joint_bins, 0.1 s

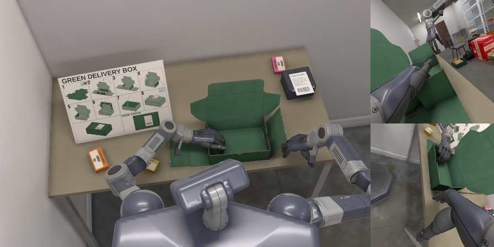R joints 70 86 -103 87 108 -60 -54, 458 -321 877, -9 -17 -98, 43 88 -19, 96, tips 22 -8 125, 21 105 125, 4 108 125, -13 110 120, -30 108 99. L joints 27 54 -82 50 129 -61 -84, 520 -5 812, -13 -49 -86, -16 87 -47, 0, tips 55 -103 75, 21 -67 125, 4 -67 125, -13 -68 122, -33 -68 109. Torso joints 567. Base. Camera -439 0 2539, 53 6 -84, 5 -100 -5

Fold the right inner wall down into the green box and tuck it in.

127 127 130 126 130 126 125 255 126 132 129 128 125 128 128 127 128 128 126 128 129 126 130 128 128 128 128 128 128 128 0 128 128 128 128 128 128 128 128 128 128 128 128 128 128 128 128 128 128 128
